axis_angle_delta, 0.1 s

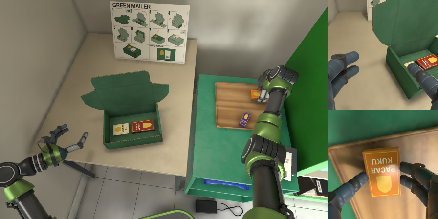R 631 -650 35, 0 0 -100, -92 38 0, 45, tips 0 -31 145, 12 31 147, -12 31 146. L 564 214 166, 80 -47 -38, -51 -86 0, 74, tips 0 47 145, 12 -45 147, -12 -45 147. Base. Camera 193 -94 859, 49 -7 -87, -21 -98 -4

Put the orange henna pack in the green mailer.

right position: 0.0 0.4 5.4; rotation: 0.11 0.11 0.99 0.5; gripper: 3.0; thumb: 0.0 1.5 -0.3; index: 0.0 -1.3 -0.3; middle: 0.0 -1.3 -0.3
left position: 0.0 0.0 0.0; rotation: -1.00 -0.07 -0.03 0.1; gripper: 7.5; thumb: 0.0 0.0 0.0; index: 0.0 0.0 0.0; middle: 0.0 0.0 0.0
base: 0.0 0.0 0.0
